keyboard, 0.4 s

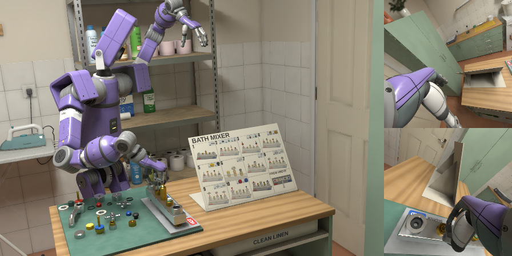R -171 601 1504, 0 100 0, 100 0 8, 0, tips 18 38 106, 19 54 108, 7 44 66, -10 41 58. L -2 88 2011, 0 100 0, -84 0 55, 96, tips 15 12 123, 21 -106 124, 4 -106 125, -13 -107 122. Base. Camera 704, -2 24 97, 100 7 0

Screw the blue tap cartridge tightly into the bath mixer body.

R> a1 f7 w1 index 0 0 -1 middle 0 1 -2 ring 0 1 -2
